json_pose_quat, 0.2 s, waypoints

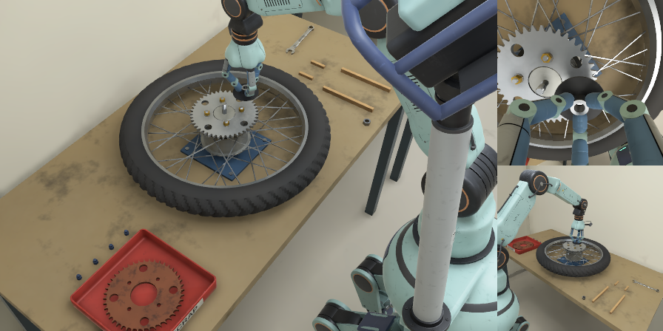R 520 3 200, 0 -1 -100, -86 -51 1, 15, tips 0 -17 146, 13 8 146, -13 7 146. Base. Camera -168 777 1083, 44 -49 -75, -76 -66 -1
{"arm": {"position": [0.520, 0.003, 0.200], "rotation": [0.006, 0.868, -0.497, 0.002], "gripper": 0.015, "thumb": [0.000, -0.017, 0.146], "index": [0.013, 0.008, 0.146], "middle": [-0.013, 0.007, 0.146]}, "base": [0.000, 0.000, 0.000]}

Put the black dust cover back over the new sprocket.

{"arm": {"position": [0.538, 0.032, 0.199], "rotation": [0.001, 0.857, -0.515, 0.004], "gripper": 0.001, "thumb": [0.000, -0.005, 0.140], "index": [-0.001, -0.002, 0.137], "middle": [0.002, -0.001, 0.137]}}
